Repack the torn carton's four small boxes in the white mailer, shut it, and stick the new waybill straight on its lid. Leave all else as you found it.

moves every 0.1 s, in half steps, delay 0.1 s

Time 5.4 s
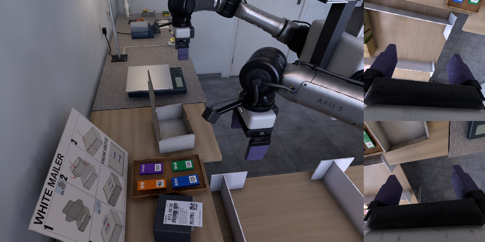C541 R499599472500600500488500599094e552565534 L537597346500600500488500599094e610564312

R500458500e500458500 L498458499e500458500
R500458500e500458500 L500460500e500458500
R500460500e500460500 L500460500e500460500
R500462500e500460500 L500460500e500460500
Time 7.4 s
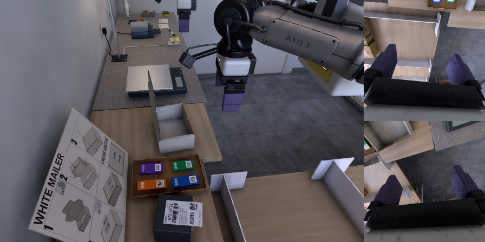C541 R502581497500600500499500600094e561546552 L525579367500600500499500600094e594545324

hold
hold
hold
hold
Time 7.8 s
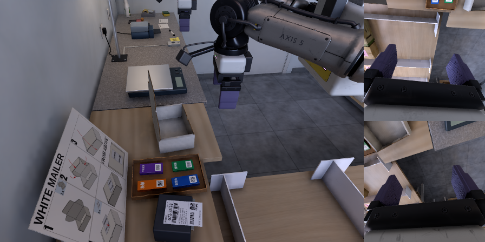C541 R502581497500600500500500600094e561546552 L525579367500600500500500600094e593545325

hold
R502508504499492502500 L498512506496506499500
R504520511496482505500 L495524516490516497496
R507536521494468508500 L492546529482526494500
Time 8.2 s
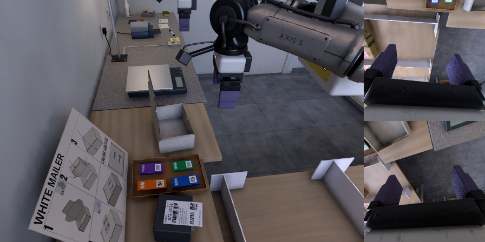C541 R502581497500600500498500600094e561546553 L524579367500600499501501600094e593545325

R509548527491458511500 L490560538477534494491
R511560534487446513500 L490578548469542494500
R513568538485440516500 L489584553465544495492e443500549
R515570540485438516500 L485588557466538501500e441502555
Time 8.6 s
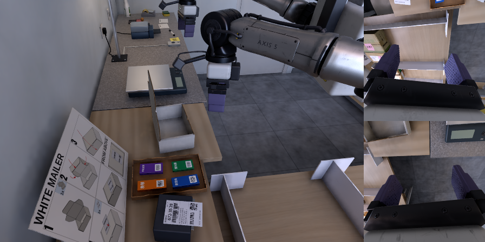C541 R504590502493600493469505595094e564554563 L523591375502598483524516596085e585546331

R515570540485436516500e536552564 L484586559468530508493e441506558
R516570538485436516500e536548557 L483586563474518517500
R517572539485436516500 L481582566480504528493
R517572539486436517500 L477582571494490536500
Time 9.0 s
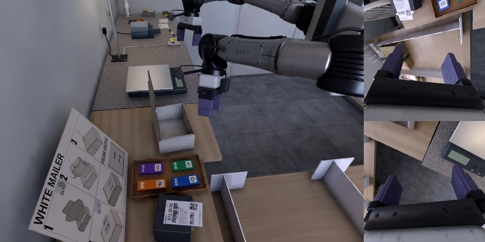C541 R507605510489597478430508571094e572564576 L519609387492592461542539582073e573547343

R516568538486436517500 L476580573507478539493
R515564535488442516500 L477584574523466536500
R514556531488450511500 L477584574535460530495e466556529
R511542524491462508500 L482586575543458524500e472560526
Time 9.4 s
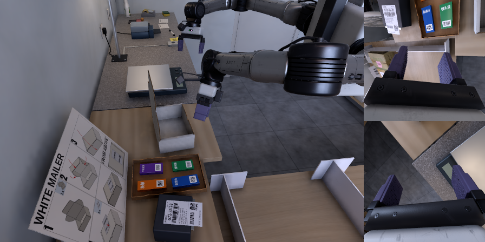C541 R511620519491592463405503530094e580577586 L514628404474589463515542589055e561558354

R506526515495474506500 L484586572546460516497
R504512508498488503500 L491582567546464506500
R500504503499496502500 L494570559543468501500
R500500500 L495550545532476498500
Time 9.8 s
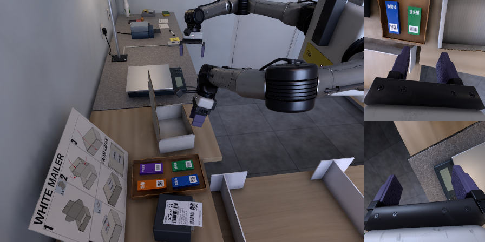C541 R512625522494591458401500514094e582580587 L512644417472594481489517598051e558569358

L498534529522486497500
L500516513513494500500
hold
L500500500
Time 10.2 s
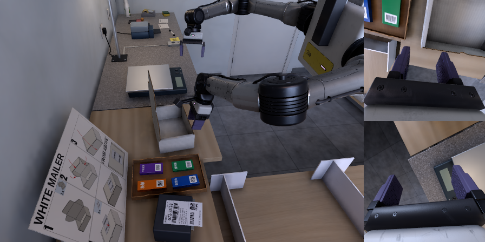C541 R512625522494591458401500514094e582580588 L512652423475597494478500598051e557577358

hold
hold
Le504520495
Le510550485
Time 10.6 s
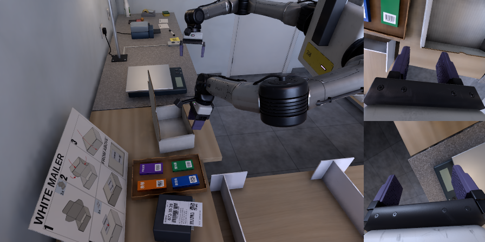C541 R512625522494591458401500514094e582580588 L512652424475597494478500598051e557577358

Le512568484
L500502500e513574490
Le516568490
Le517570495
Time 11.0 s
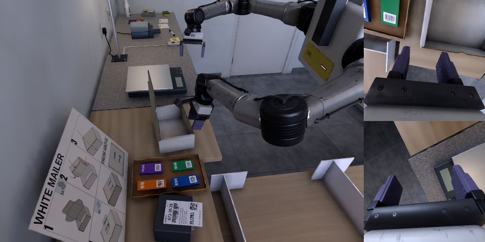C541 R512625522494591458401500514094e582580588 L512652424475597495478500598051e560592355

Le517572501
Le518568504
Le518568509
Le518566512
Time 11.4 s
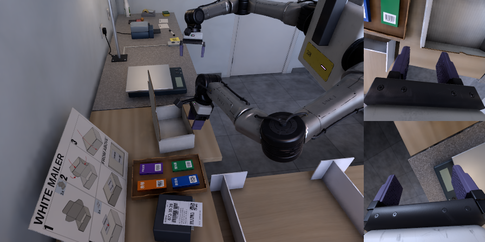C541 R512625522494591458401500514094e582580588 L512652424475597495478500597051e563603355

Le520568516
Le514550514
L500500500
hold
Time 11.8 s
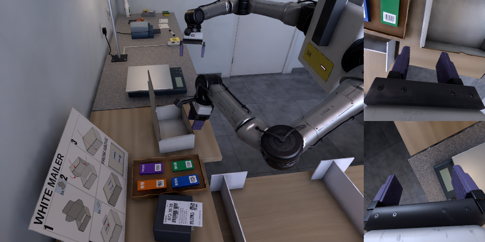C541 R512625522494591458401500514094e582580588 L512652424475597495478500598051e567616357

hold
hold
L491508498
L479516494500498500500
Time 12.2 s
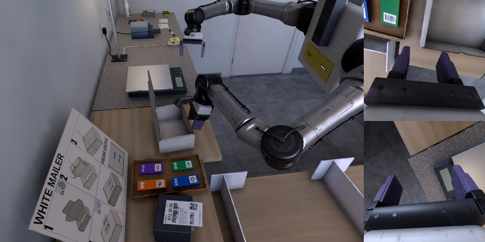C541 R512625522494591458401500514094e582580588 L512652423475597495478500598051e567616357

L462528490
L450538486500500500497
L450546486
L457550489500500500492
